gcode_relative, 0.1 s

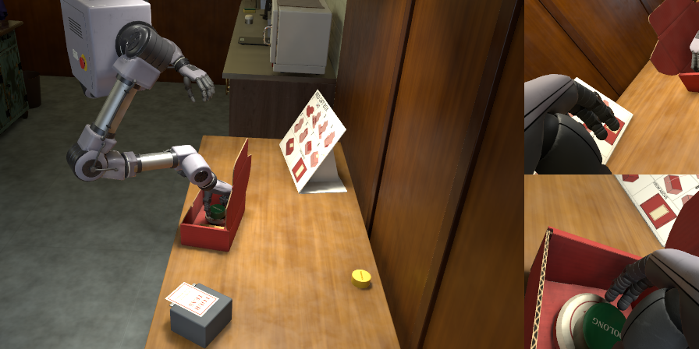R 244 -234 828, 0 0 -100, 96 28 0, 64, tips 15 7 124, 24 86 125, 5 86 126, -11 41 66, -27 38 59. L 401 192 1050, 12 -32 -94, -32 88 -34, 52, tips 15 -13 124, 24 -81 125, 5 -80 126, -14 -81 121, -35 -81 109. Base. Camera -463 -1486 1763, 50 71 -49, 83 -55 5

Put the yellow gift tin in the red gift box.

T1 G91 G1 X0.1 Y0.0 Z17.3 A0.0 B0.0 C0.0 S64.2
